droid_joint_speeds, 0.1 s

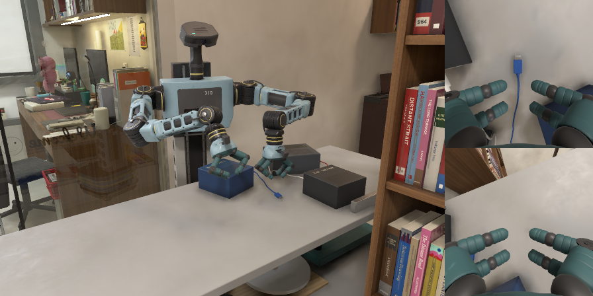R joints 71 13 -62 78 47 -79 143, 631 4 133, 51 22 -83, 10 -98 -19, 26, tips 19 -21 109, 19 21 109, -19 21 109, -19 -21 109. L joints 81 47 -85 99 -101 85 -34, 512 194 58, 11 -2 -99, 7 -100 3, 30, tips 19 23 109, 19 -23 109, -19 -24 109, -19 24 109. Torso joints 626. Base. Camera 1623 -283 559, -92 23 -30, 25 97 -2

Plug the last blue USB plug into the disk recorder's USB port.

[0.00, 0.00, 0.00, 0.02, 0.00, -0.01, 0.01, 0.76, 0.000, 0.000, 0.000, 0.000, 0.000, 0.000, 0.000, 0.000, 0.000, 0.000, 0.000, 0.000, -0.20, -0.09, -0.09, -0.16, -0.12, -0.19, -0.01, 0.73, 0.000, 0.000, 0.000, 0.000, 0.000, 0.000, 0.000, 0.000, 0.000, 0.000, 0.000, 0.000, 0.000, 0.000, 0.000, 0.00]
